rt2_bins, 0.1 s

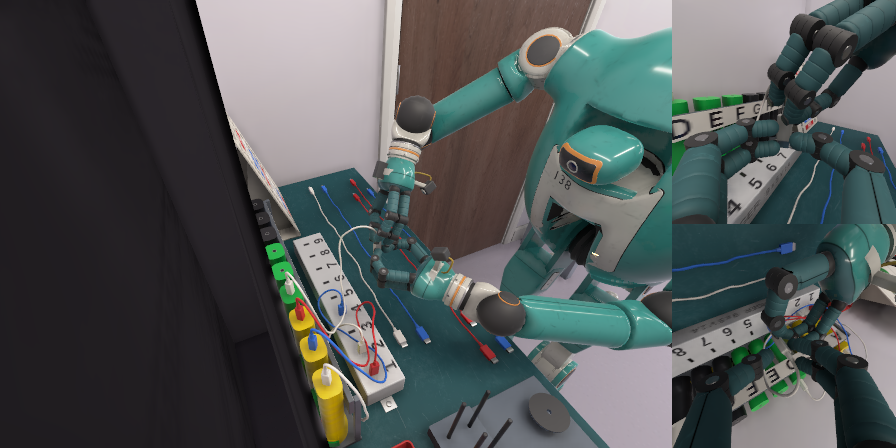R 523 -140 193, 56 37 -74, 9 86 49, 22, tips 0 -20 145, 12 18 147, -12 19 147. L 531 -131 164, 42 -90 6, -91 -42 2, 9, tips 0 14 129, 12 -13 132, -12 -11 132. Base. Camera 808 253 633, -34 -68 -65, -88 47 -4

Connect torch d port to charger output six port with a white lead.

0 130 128 127 128 128 128 230 128 129 128 128 127 128 128 127 128 128 128 128 128 128 128 255 128 128 128 128 128 128 128 128 128 128 128 128
